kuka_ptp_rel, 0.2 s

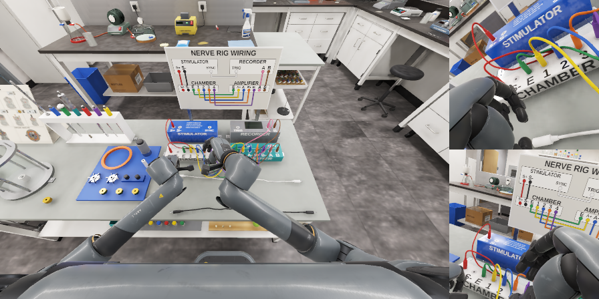R joints 9 22 -53 126 -13 -63 70, 466 65 194, 23 49 -84, 96 4 28, 28, tips 17 25 124, 26 69 125, 6 69 124, -13 40 67. L joints -2 37 -35 117 -5 -75 64, 483 217 40, -1 0 -100, -95 -31 1, 9, tips 17 -28 108, 26 -64 109, 6 -44 75, -13 -40 67. Torso joints 714. Base. Head 0 52. Camera 125 0 662, 62 0 -79, 0 -100 0

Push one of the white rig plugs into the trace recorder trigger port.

R: PTP_REL {A1 -5.10, A2 -2.22, A3 -2.22, A4 2.37, A5 -6.20, A6 2.10, A7 4.40}
R: GRIP(28.0)
L: PTP_REL {A1 -0.27, A2 -0.63, A3 -0.76, A4 -2.03, A5 -1.16, A6 1.79, A7 0.66}
L: GRIP(8.9)
